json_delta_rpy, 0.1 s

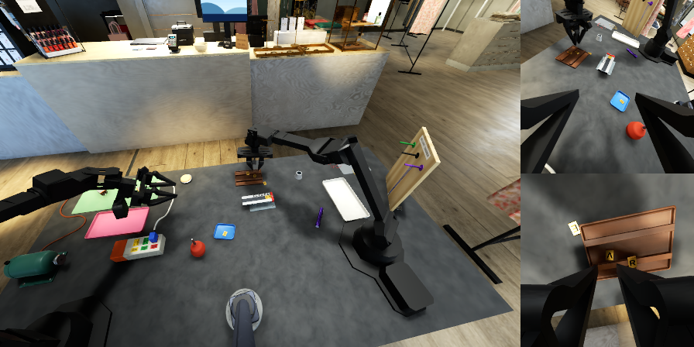R 505 -166 54, 3 0 -100, 27 96 0, 22. L 344 148 197, 0 -84 -54, -96 -16 24, 66. Camera -83 -22 668, 65 -19 -73, -27 -96 0

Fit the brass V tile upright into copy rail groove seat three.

{"right": {"position": {"x": 1.3, "y": 1.0, "z": -3.9}, "rotation": {"roll": 0.2, "pitch": -0.2, "yaw": -1.1}}}
